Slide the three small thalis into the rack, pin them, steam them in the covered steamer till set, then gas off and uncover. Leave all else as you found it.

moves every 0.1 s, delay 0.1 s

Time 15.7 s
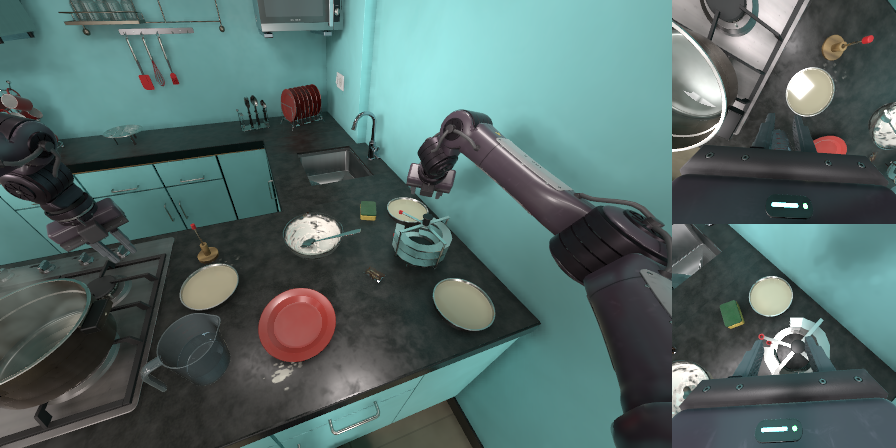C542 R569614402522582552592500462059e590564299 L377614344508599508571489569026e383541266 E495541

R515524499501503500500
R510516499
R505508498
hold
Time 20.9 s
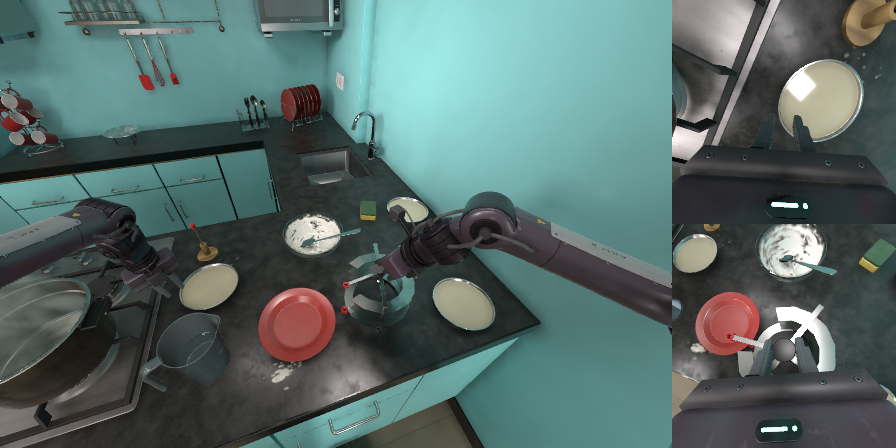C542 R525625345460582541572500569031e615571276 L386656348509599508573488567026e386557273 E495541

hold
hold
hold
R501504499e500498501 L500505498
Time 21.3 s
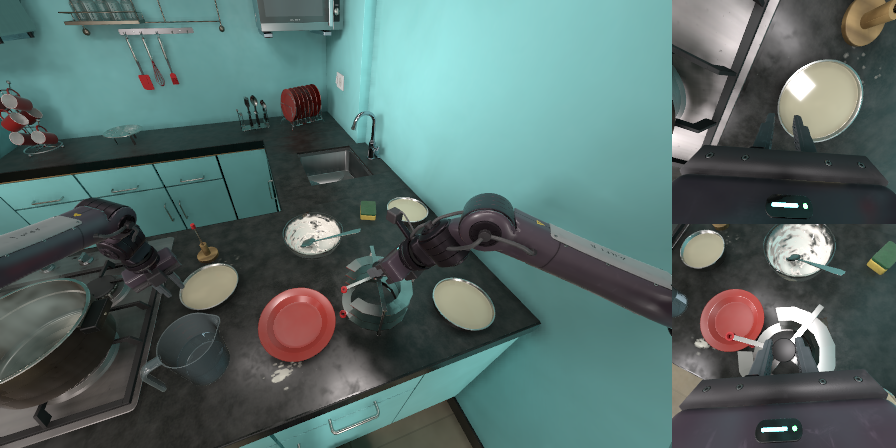C542 R524625343459582540570500572031e615571275 L386656348509599508573488567026e386558273 E495541

R501510499501499500500 L499513498
R501513499 L500520498
R501512499 L500524499
R500510499 L500523499
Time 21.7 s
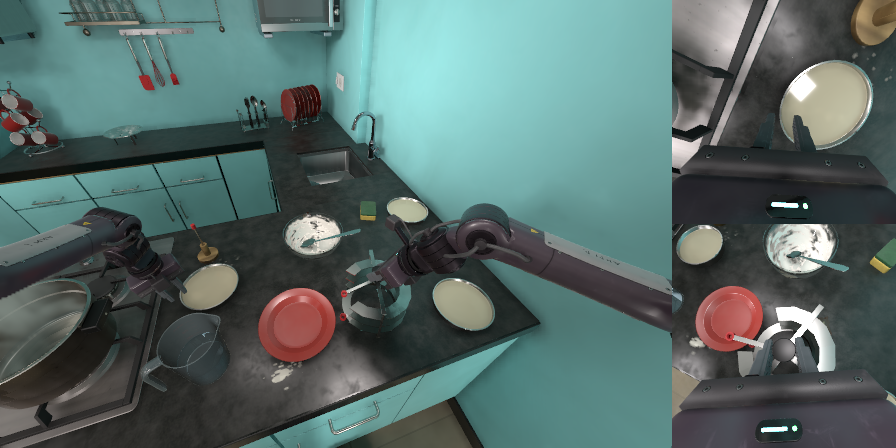C542 R524631344459582540569500572031e615572275 L386665349509599508573488567026e388562275 E495541

R500509498 L500518498
R501507498 L501513498
R501506498 L501510498
R501503498 L501505498
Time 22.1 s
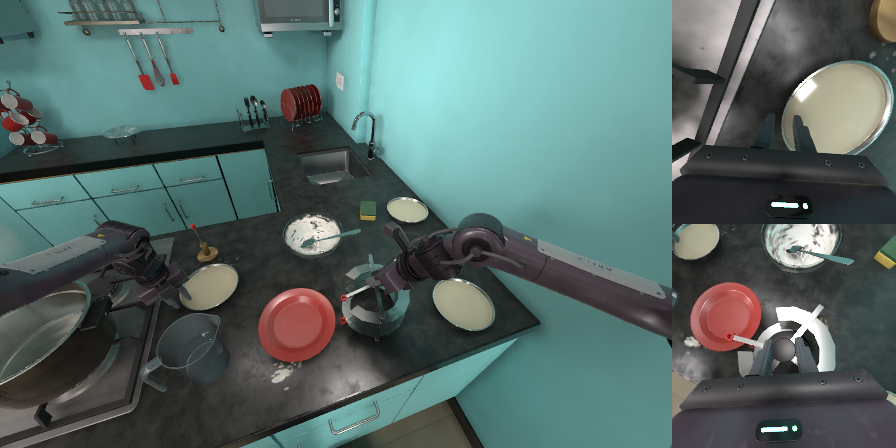C542 R524635344459582540569500572031e615574274 L386672348509599508573488567026e390566277 E495541

hold
L500499499
R501501498500500500525 L500499499500500500475
L501499498
hold
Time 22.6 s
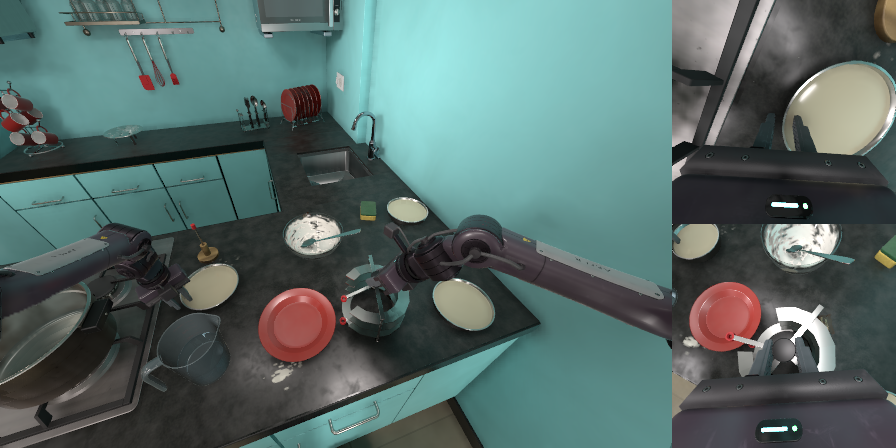C542 R524635344459582540569500572031e615574274 L386672349509599508573488567026e391567277 E495541

hold
hold
hold
R500499499
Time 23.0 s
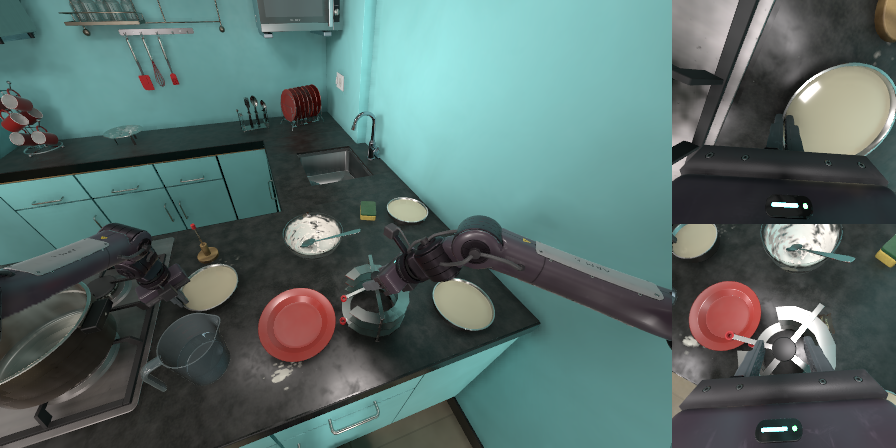C542 R524636344459582540569500572056e615574274 L386672348509599508573489567003e391567277 E495541

hold
R500498499 L501497499
R501494499 L501491499
R501488499 L501483499
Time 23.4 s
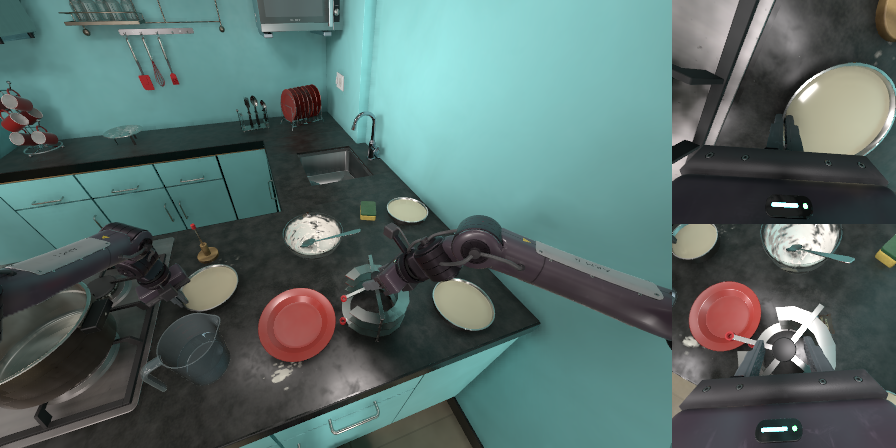C542 R524635344459582540569500572056e615574274 L386671348508599507573489567003e391566277 E495541

R501482498 L501475499
R500477498 L502471498501501499500
R501476499 L508470501501503499500
R501478499 L517474504501506499500
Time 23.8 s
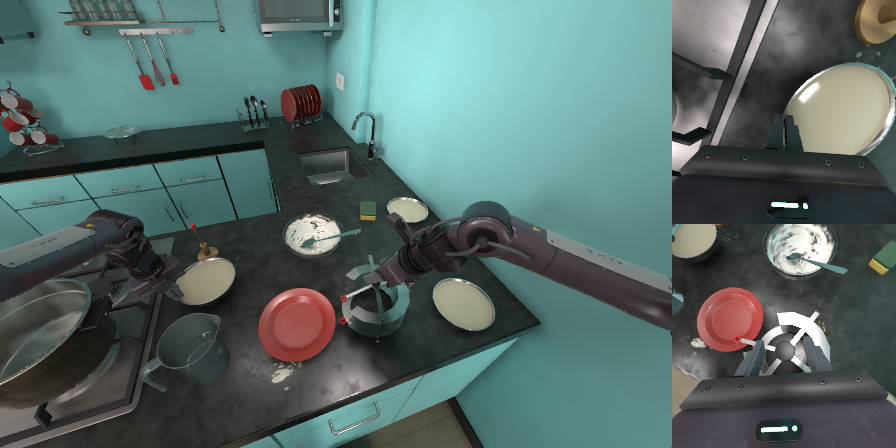C542 R524626344459582540569500572056e616571275 L387660349508599507575489566003e388560275 E495541

R501482499 L529483508501511500500
R501488499 L539492511501515500500
R501493499 L544496512501517499500
L544495511501517499500
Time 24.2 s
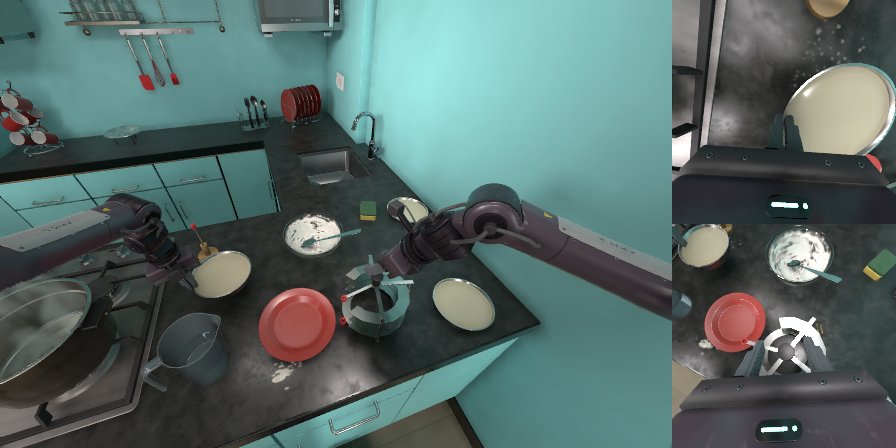C542 R524620344459582540569500572056e615569276 L400656353509599506585489551003e391558278 E495541

Re498501503 L544495508501517499500e523496519
L544497505501517498500
L542498502501516498500
L540500498500515499500
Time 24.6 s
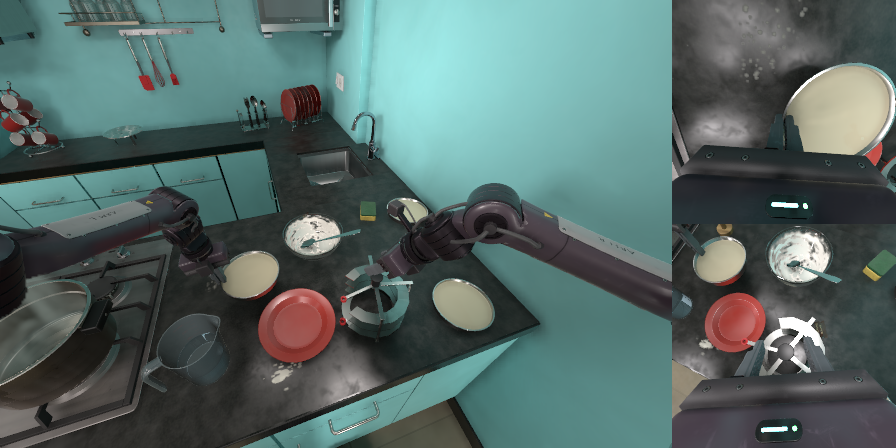C542 R524620343459582540569500572056e615570276 L421656356511599503596488524003e400557286 E495541

L539501494500515499500
L537502491501514499500
L534502489501513499500
L532503487500513498500
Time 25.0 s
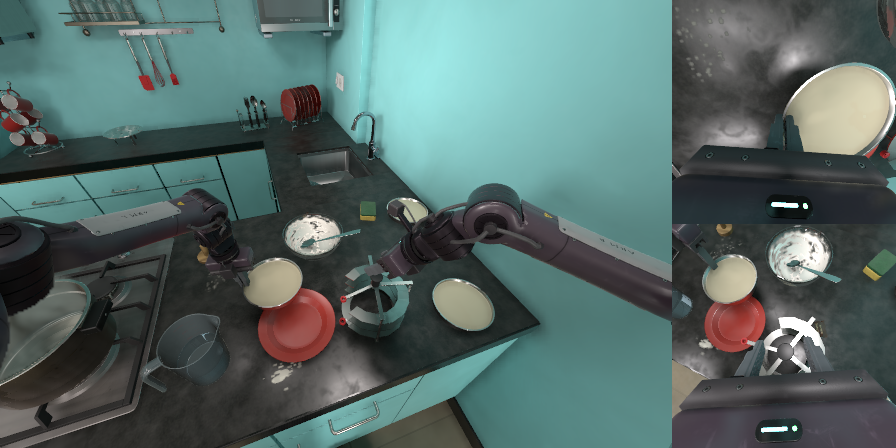C542 R524621343459582540569500572056e615569276 L437658353511599501599489502003e405556289 E495541

R500499499 L532504486500513498500
L532504486500512499500
L530503486500511499500
L528503487500511499500
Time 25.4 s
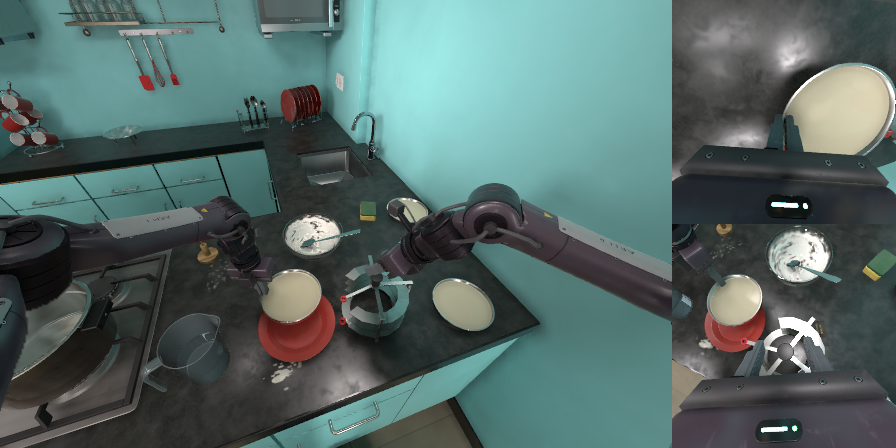C542 R524621344459582540569500572056e615570276 L450660349511599499598489485003e408557290 E495541

L522502489499509499500
L515501492499506499500
L506499496
hold
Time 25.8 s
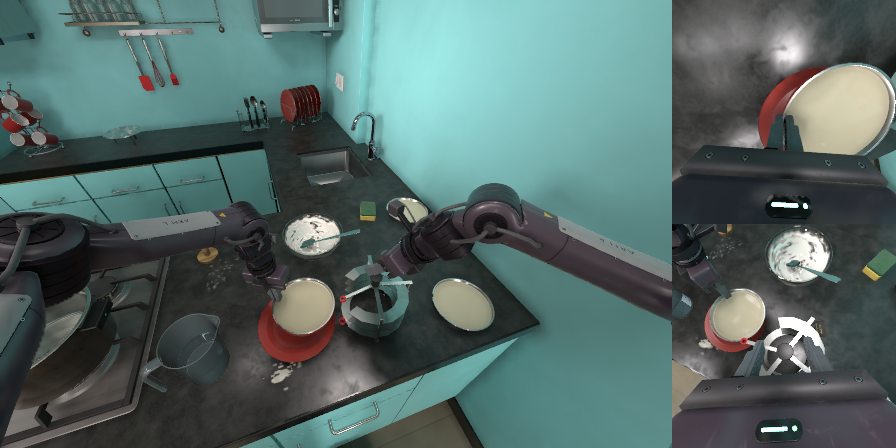C542 R524621344459582540569500572056e615570276 L458662345511599497596488474003e411558292 E495541

L499498498
hold
hold
L500498499500501499500
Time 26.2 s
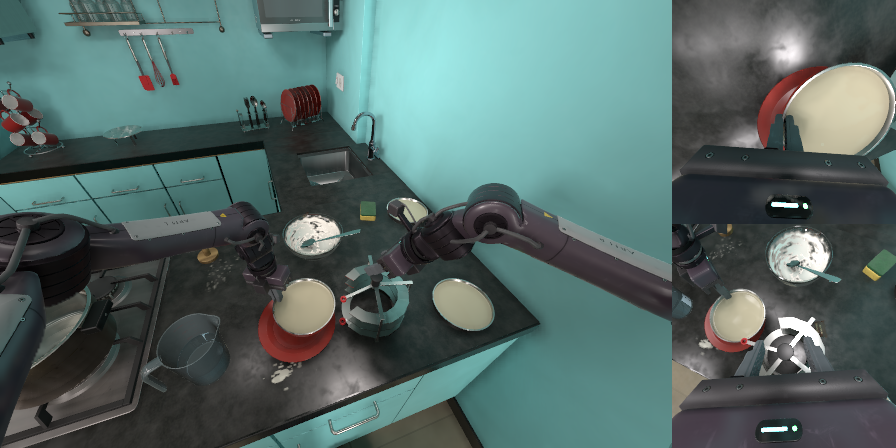C542 R524621344459582540569500572056e615570276 L458662345511599497596488474003e412558292 E495541

R499499498
hold
R498499499
hold
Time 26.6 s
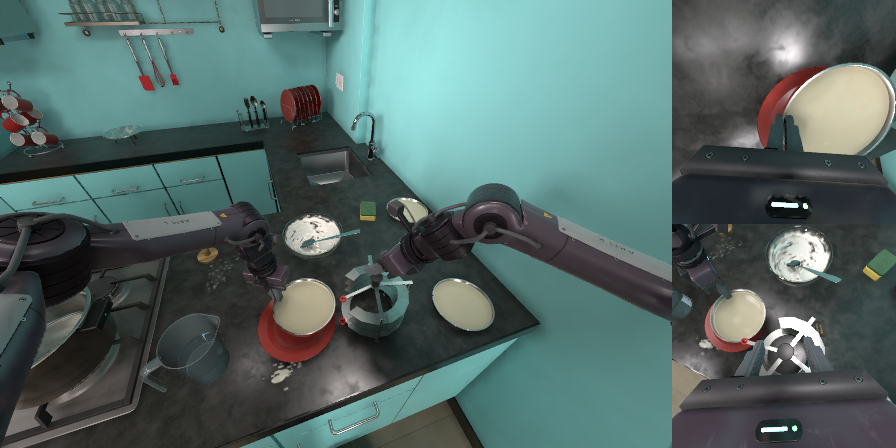C542 R523621344459582540569500572056e615570276 L458662345511599497596488473003e412558292 E495541

hold
hold
R503499500499503500500 L506499499500499499500
R507499502499506500497e498500503 L512499500e513500506
R512500504499508499500e500499501 L517499500
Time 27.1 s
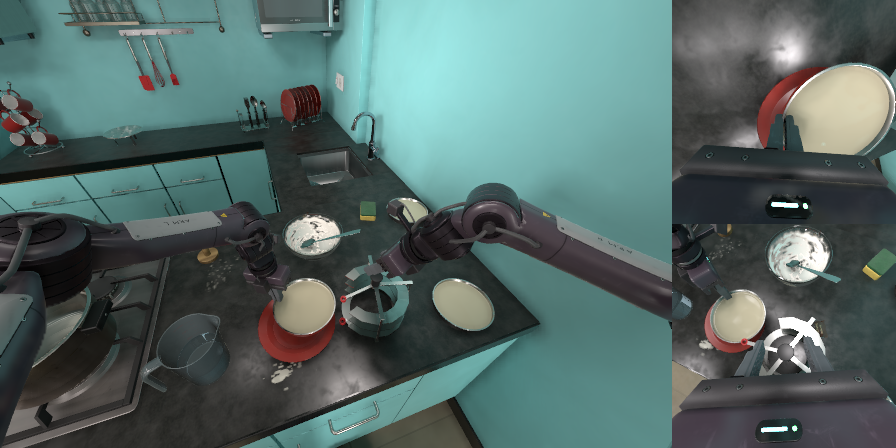C542 R524620344460582541571500570056e615569276 L460662345511599497596488474003e414557293 E495541

R516501505498511499500e500498501 L520497501
R519500507498514499500 L521498500
R521500507498516499495 L521498499
R522501508497517499500 L521498499
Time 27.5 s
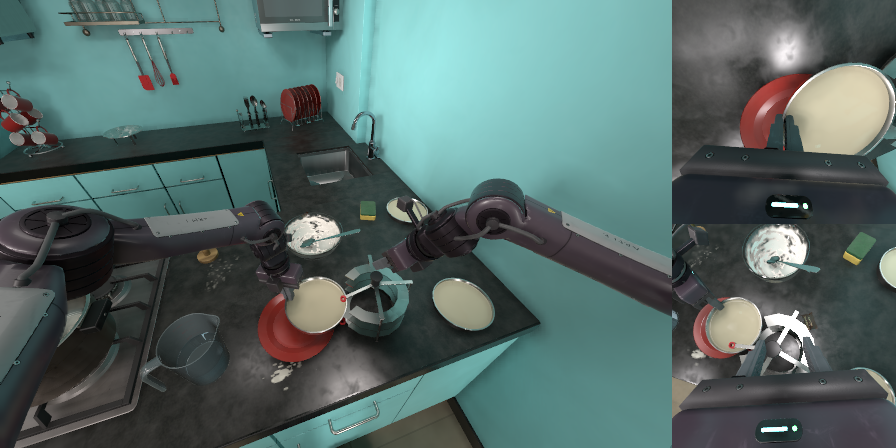C542 R531621347467584544581501558053e615568276 L468661346511599497596489474003e418557295 E495541

R522501508497517499497 L521498499
R522500508497517498500 L523498499
R522500508497517498500 L524498500
R522501508497517499500 L526499500
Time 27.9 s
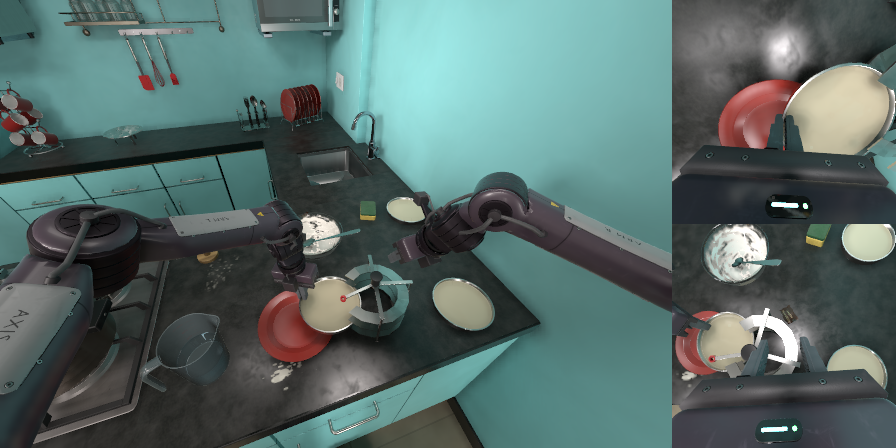C542 R541621351481586547594502535045e615567276 L478661346511599497596489474003e426559297 E495541

R522501507497517499495e494494508 L526498500
R522501507497517498500e495490509 L527498500
R522500507497517498497e495489509 L526498500
R521500506497517498500e495491509 L523498499
